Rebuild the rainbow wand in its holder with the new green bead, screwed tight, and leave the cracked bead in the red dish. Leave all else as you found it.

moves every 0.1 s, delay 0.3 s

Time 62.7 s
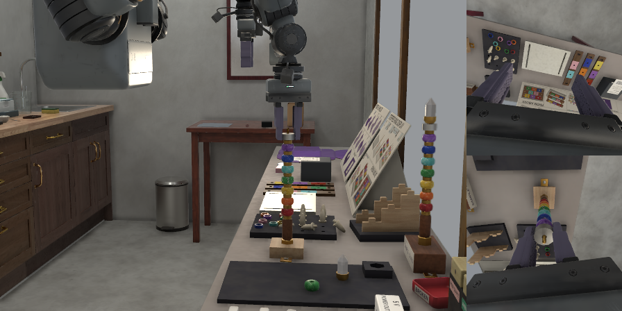C509 R531548587500600500402500482028e509442525 L510508696500600500507500600094e438425716

R500500501500446500500e492486510
R500500500500445500500
R499500500500445499500
R499500500500446500500e490487512
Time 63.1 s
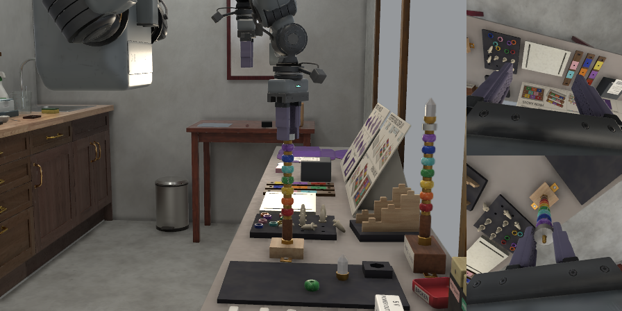C509 R531548587500600500447500415028e506437529 L510509696500600500507500600094e438425716

R500500500500446500500e493491509
R500500500500446500500e497495504
R500500500500446500500e500500500
R500500500500446500500e500500499
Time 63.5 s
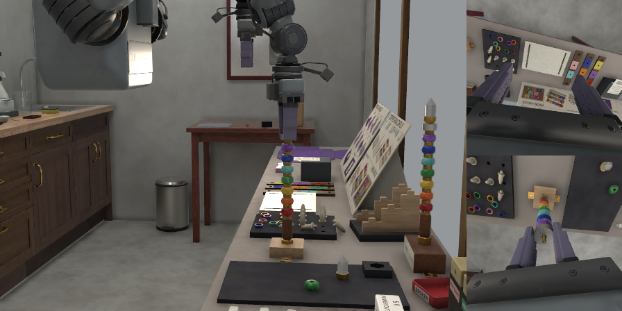C509 R531548587500600500528499404028e502431534 L510509696500600500507500600094e438425716

R500500500500446500500e500500500
R500500501500445500500e500500500
R500500500500445500500e499499501
R500500500500446500500e500500499
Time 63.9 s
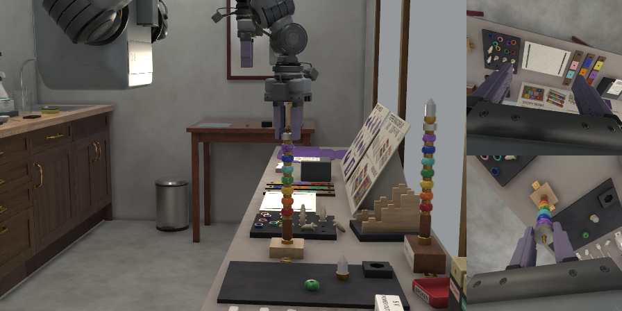C509 R531548587500600500590500456028e501430535 L510509696500600500507500600094e438425716

R500500500500446500500e500500500
R500500500500445500500e500500501
R500500500500445500500
R500500500500447500500
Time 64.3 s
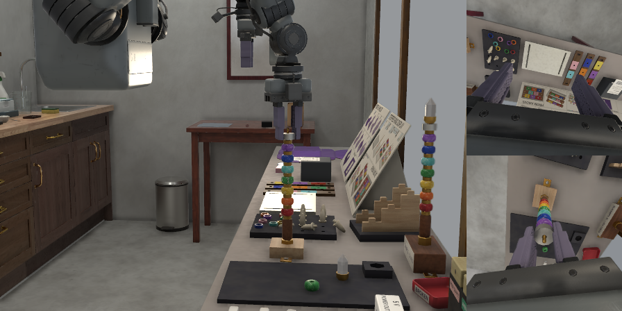C509 R531548587501600500593500538028e501429535 L510509696500600500507500600094e438425716

R500501501500452500500
R500501501500460500500
R500501500500477500500
R500501500500492500500
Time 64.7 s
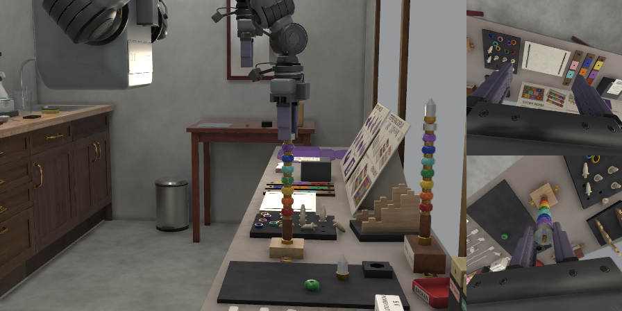C509 R531547587500600500534500594028e499427538 L510509696500600500507500600094e438425716

hold
hold
R500501500500501500510
hold
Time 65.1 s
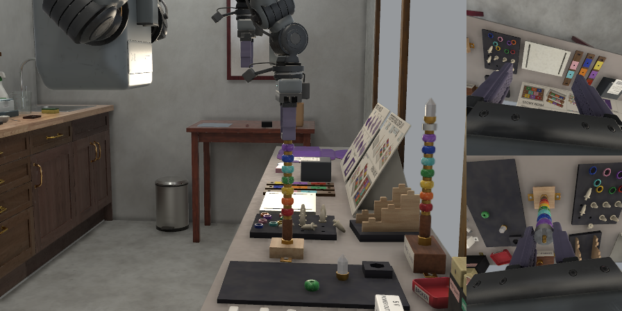C509 R531547587500600500496500600028e497425541 L510509696500600500507500600094e438425716

hold
hold
R500500500500503500500
R500499500500518500500
R500499500500534500500
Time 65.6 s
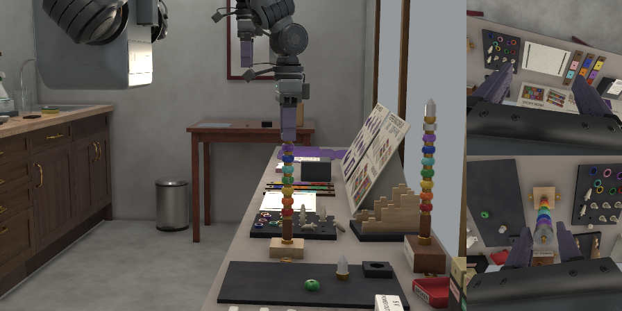C509 R531548587500600500496500600038e497426541 L510509696500600500507500600094e438425716

R500500500501545500500
R500500500501551500500
R500500500500554500500e508510490
R500500500500554500500
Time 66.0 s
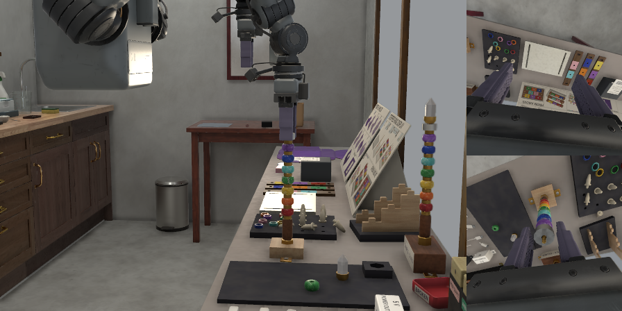C509 R531548588500600500532500595038e499427538 L510509696500600500507500600094e438425716

R500500500500554500500
R500500500500554500500
R500500501500554500500
R500500500500554500500e507512492
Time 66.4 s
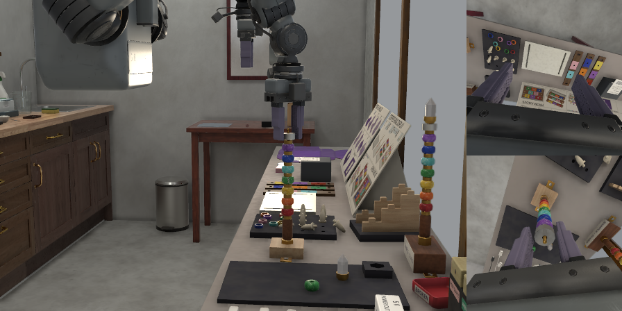C509 R531547588500600500591500541038e503432532 L510509696500600500507500600094e438425716

R500500500500554500500
R500500500500554500500
R500500500500555500500
R500500500500554500500e506512493
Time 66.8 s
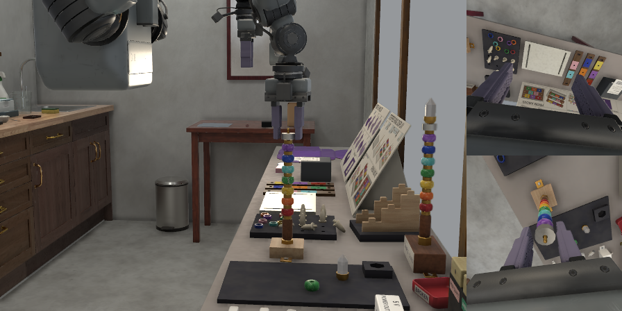C509 R531547587500600500592500460038e507438528 L510509696500600500507500600094e438425716

R500500500500554500500
R500500500500554500500
R500501500500554500500e505513495
R500500500500554500500
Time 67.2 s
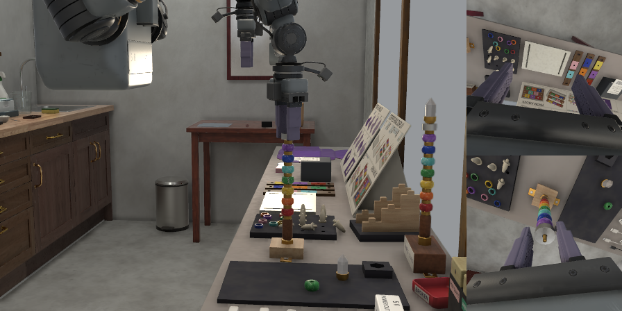C509 R531547588500600500531500405038e510444524 L510508696500600500507500600094e438425716

R500500500500554500500
R500500500500554500500e504512496
R500500500500555500500e500501500
R500500500500554500500e500500500
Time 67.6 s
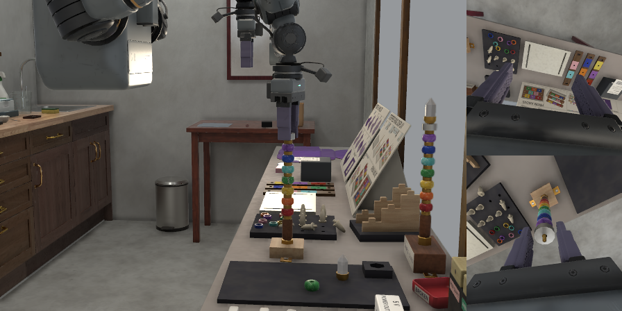C509 R531547588500600500451500413038e512450521 L510509696500600500507500600094e438425716

R500500500500554500500e500499500
R500500500500555500500e500499500
R500500500500554500500e500501499
R500500500500554500500e499498500
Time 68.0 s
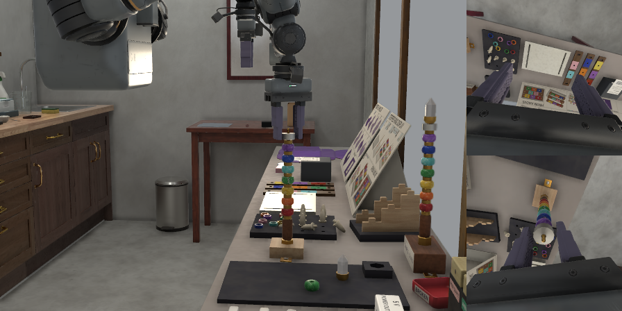C509 R531547587500600500402500478038e513452521 L510508696500600500507500600094e438425716

R500500500500554500500
R500500500500553500500e503509497
R500500500501549500500e501504498
R500499500501540500462e499497500
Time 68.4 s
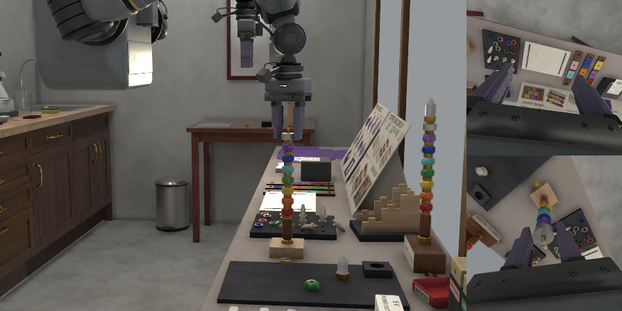C509 R531547587500600500419501558038e513452521 L510509696500600500507500600094e438425716

R500500500500520500500
R500500500500499500500
R500500500500481500500
R500500500500468500500e497490504
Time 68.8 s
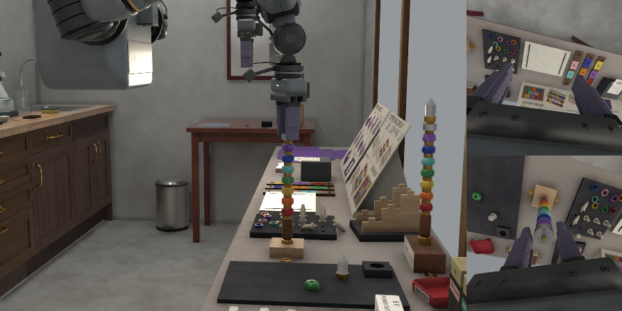C509 R531547587500600500468500595038e514454520 L510509696500600500507500600094e438425716

R500500501500457500500
R500500500500449500500
R500500500500446500500e495486506
R500500500500445499500
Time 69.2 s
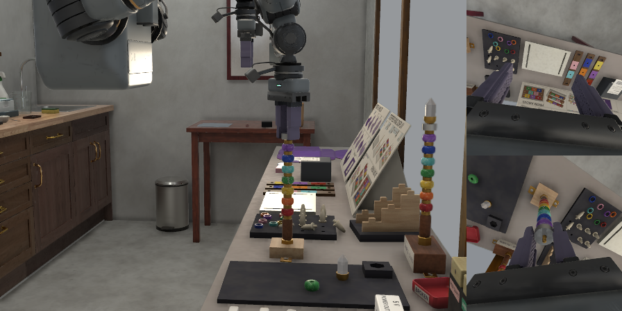C509 R531547587500600500440500580029e513451521 L510508696500600500507500600094e438425716

R499500500500446499500
R500500500500446499500e493486508
R500500501500446500500
R500500501500446500500
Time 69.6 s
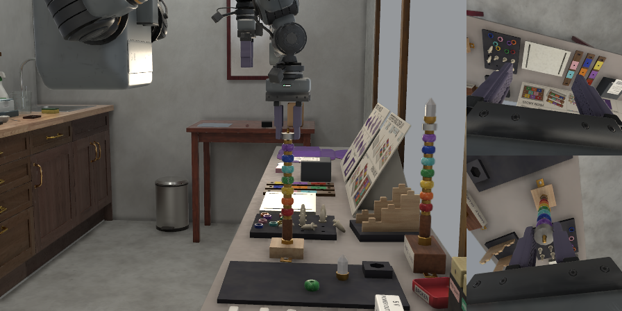C509 R531547587500600500400500510029e511446523 L510509696500600500507500600094e438425716

R500500500500446499500e493485509
R500500500500445500500
R500500500500445500500
R500500500500446500500e491487510
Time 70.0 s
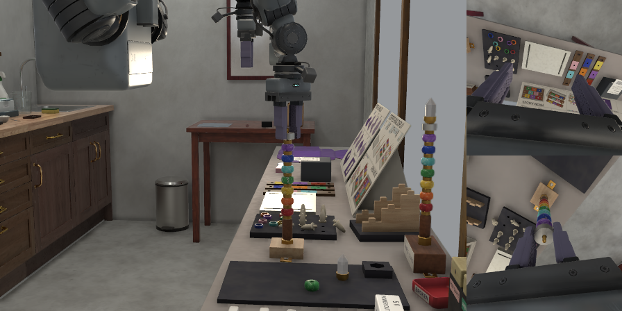C509 R531547587500600500426500433029e508440526 L510508696500600500507500600094e438425716

R500500500501446500500
R500500500501446500500
R500500501500446500500e490487513
R500500501500446500500e494493508
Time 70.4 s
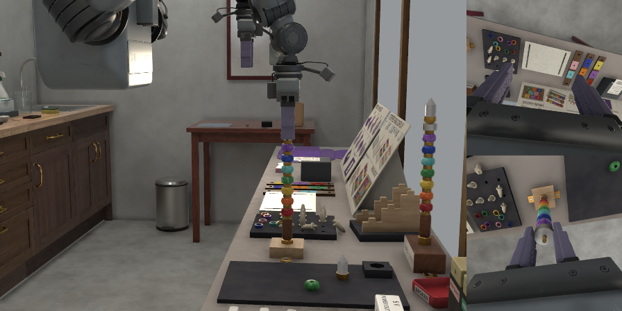C509 R531547587500600499500499400029e504434531 L510509696500600500507500600094e438425716

R499500500501445500500e498497501
R499500500501445500500e500499499
R500500501500446500500e502503497
R500501501500446500500e501502498
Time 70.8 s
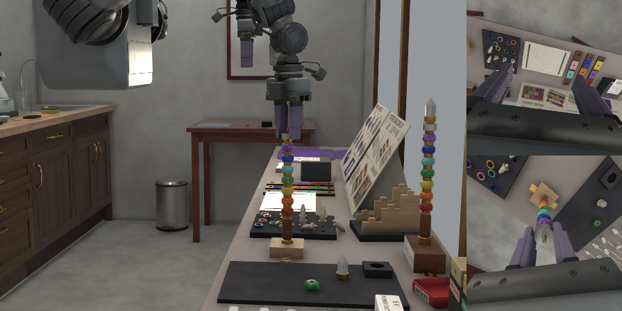C509 R531547587500600499574499433029e501429536 L510509696500600500507500600094e438425716

R500501500500446500500e500500499
R500501500500446500500e501501498
R500501500500446500500e500499500
R500501500500446500500e500500500
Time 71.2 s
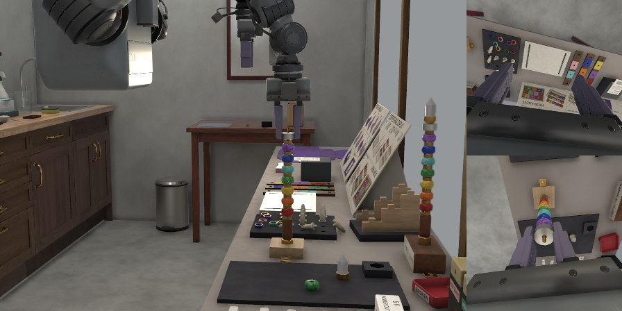C509 R531547588501600500599499510029e501429535 L510509696500600500507500600094e438425716

R500501500500445500500
R500501500500447500500
R500501500500454500500
R500501500500463500510
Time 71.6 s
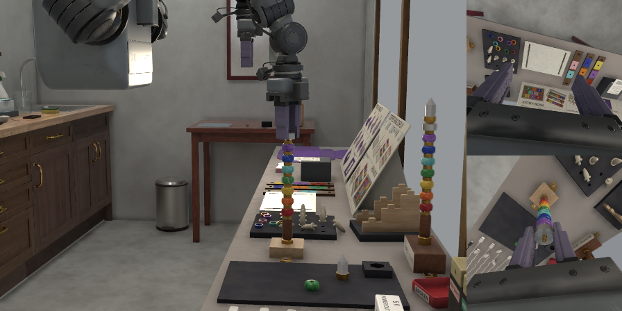C509 R531547587501600500559500581029e501429535 L510509696500600500507500600094e438425716

R500501500500478500509
hold
hold
hold
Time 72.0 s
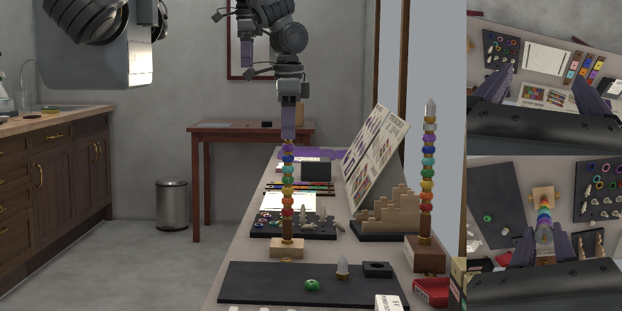C509 R531547587500600500499500600029e498426539 L510509696500600500507500600094e438425716

hold
hold
hold
R500500500500517500500
R500500500500536500500
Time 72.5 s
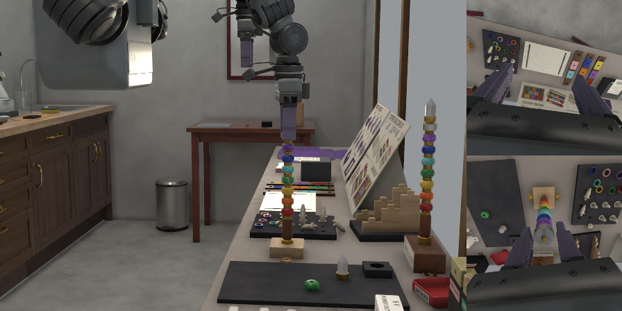C509 R531547587500600500496500600038e497426540 L510509696500600500507500600094e438425716

R500500500500546500500
R500499500500551500500
R500500500500554500500
R500500500500554500500
